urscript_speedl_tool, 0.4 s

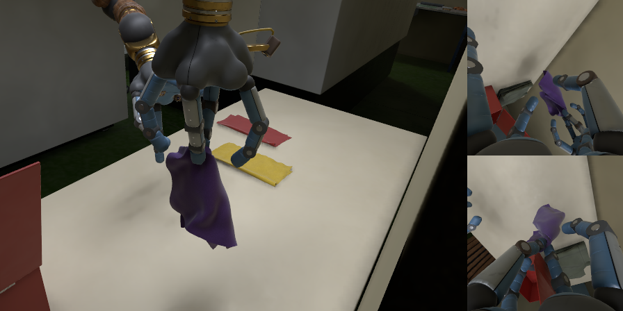R -26 263 467, 0 100 0, -21 0 -98, 0, tips 0 -10 181, 58 0 179, 1 7 183, -58 0 179. L -80 358 678, 45 59 -67, 82 2 57, 50, tips 0 35 179, 146 0 158, 0 -35 179, -146 0 158. Base. Camera 598, 5 50 86, 100 -9 0

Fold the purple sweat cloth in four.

speedl(in_tool([0.009, 0.038, -0.075, 0.00, 0.00, 0.48]), a=5) # right
rq_move(255) # right
set_thumb([0.000, 0.000, 0.000]) # right
set_index([0.000, 0.000, 0.000]) # right
set_middle([0.000, 0.000, 0.000]) # right
set_ring([0.000, 0.000, 0.000]) # right
speedl(in_tool([-0.051, -0.034, 0.065, 0.01, -0.35, 0.02]), a=5) # left
rq_move(189) # left
set_thumb([0.000, 0.000, 0.000]) # left
set_index([0.000, 0.000, 0.000]) # left
set_middle([0.000, 0.000, 0.000]) # left
set_ring([0.000, 0.000, 0.000]) # left
set_base([0.000, 0.000, 0.000])
